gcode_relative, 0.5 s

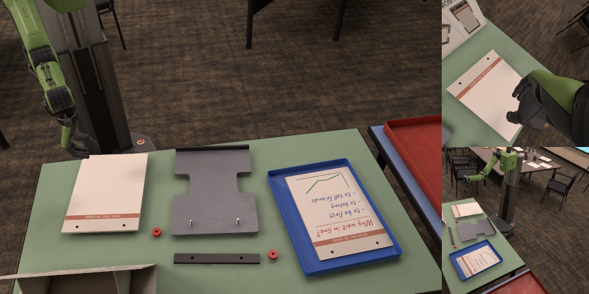R 630 -124 225, 17 59 -79, -22 -75 -62, 35, tips 15 22 124, 21 72 125, 4 72 125, -12 72 122. Base. Camera 1654 -150 1170, -63 32 -71, 46 89 -1

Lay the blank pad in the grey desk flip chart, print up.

G91 G1 X0.6 Y0.9 Z-0.1 A0.0 B0.0 C0.0 S35.4
M100 (base) 0.0 0.0 -10.5
